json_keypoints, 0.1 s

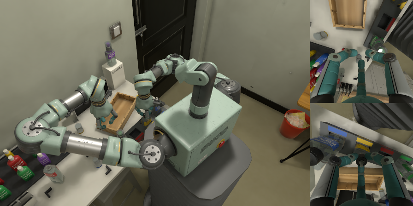R 330 11 1001, -2 -1 -100, -3 100 -1, 22, tips 0 -17 147, 16 9 147, -19 10 146. L 362 220 1088, 0 -1 -100, -47 -88 1, 24, tips 0 20 147, 17 -10 146, -17 -10 146. Base. Camera -264 428 1958, 50 -40 -77, -64 -77 -2
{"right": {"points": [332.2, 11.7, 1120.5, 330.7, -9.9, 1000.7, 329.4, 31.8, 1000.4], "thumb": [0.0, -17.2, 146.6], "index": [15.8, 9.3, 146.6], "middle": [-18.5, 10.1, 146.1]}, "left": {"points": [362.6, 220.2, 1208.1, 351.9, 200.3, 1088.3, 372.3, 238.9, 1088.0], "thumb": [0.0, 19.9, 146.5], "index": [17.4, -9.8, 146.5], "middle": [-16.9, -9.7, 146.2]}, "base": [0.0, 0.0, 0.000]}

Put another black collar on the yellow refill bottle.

{"right": {"points": [331.7, 12.0, 1119.3, 330.0, -2.3, 999.4, 328.8, 24.5, 999.3], "thumb": [0.0, -10.2, 143.6], "index": [6.8, 4.3, 142.6], "middle": [-10.5, 5.0, 142.0]}, "left": {"points": [362.7, 220.4, 1207.9, 352.0, 200.2, 1088.1, 372.5, 239.1, 1087.8], "thumb": [0.0, 19.9, 146.1], "index": [18.0, -9.7, 146.8], "middle": [-17.5, -9.5, 146.5]}, "base": [-0.1, 0.1, 0.000]}
